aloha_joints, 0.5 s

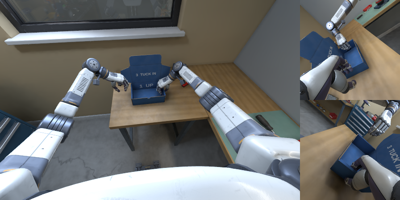R joints 61 18 -52 35 90 -80 -90, 652 -166 894, -1 0 -100, -8 100 0, 6, tips 15 34 124, 21 55 126, 4 55 125, -13 53 122, -27 52 110. L joints 51 20 -33 66 75 -84 -60, 633 120 984, 0 -7 -100, -13 99 -7, 28, tips 15 -25 124, 21 -68 126, 4 -68 125, -12 -69 122, -27 -71 109. Torso joints 797. Base. Head -7 52. Camera 127 -8 1501, 61 -7 -79, -12 -99 0
[0.896, 0.354, -0.581, 1.148, 1.308, -1.469, -1.045, 0.29, 0.015, -0.025, 0.124, 0.021, -0.068, 0.126, 0.004, -0.068, 0.125, -0.012, -0.069, 0.122, -0.027, -0.071, 0.109, 1.062, 0.308, -0.916, 0.608, 1.571, -1.398, -1.571, 0.06, 0.015, 0.034, 0.124, 0.021, 0.055, 0.126, 0.004, 0.055, 0.125, -0.013, 0.053, 0.122, -0.027, 0.052, 0.110, 0.797, 0.000, 0.000, 0.000, -0.117, 0.909]

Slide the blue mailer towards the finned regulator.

[0.891, 0.357, -0.581, 1.161, 1.304, -1.466, -1.039, 0.30, 0.015, -0.024, 0.125, 0.021, -0.069, 0.126, 0.004, -0.069, 0.126, -0.012, -0.069, 0.122, -0.027, -0.072, 0.109, 1.054, 0.319, -0.919, 0.636, 1.565, -1.389, -1.556, 0.00, 0.016, 0.041, 0.122, 0.020, 0.051, 0.124, 0.004, 0.053, 0.124, -0.012, 0.051, 0.121, -0.027, 0.052, 0.109, 0.797, 0.000, 0.000, 0.000, -0.117, 0.908]
